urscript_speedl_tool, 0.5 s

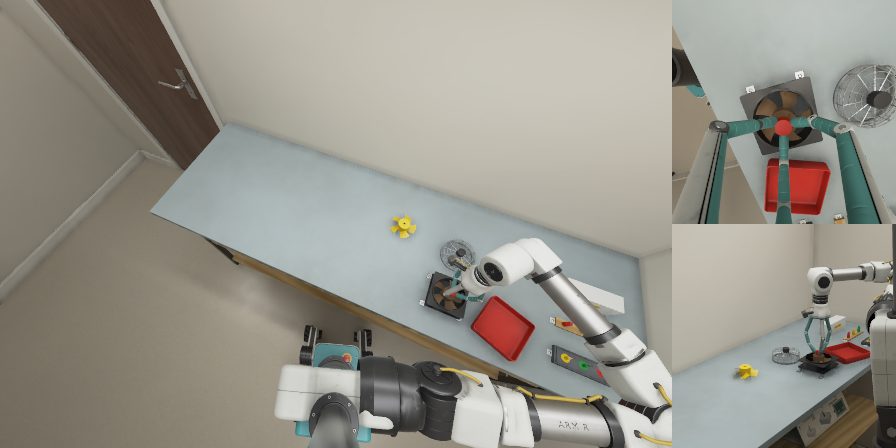R 385 852 175, 0 100 0, 94 0 35, 22, tips 0 -18 199, 14 10 199, -14 8 199. Base. Camera 935, -1 89 45, 100 1 0

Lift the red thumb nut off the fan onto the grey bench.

speedl(in_tool([0.001, 0.000, 0.000, 0.00, 0.00, -1.20]), a=5)
rq_move(246)
set_thumb([0.000, 0.005, -0.002])
set_index([-0.005, -0.006, -0.004])
set_middle([0.006, -0.003, -0.003])
set_base([0.000, 0.000, 0.000])
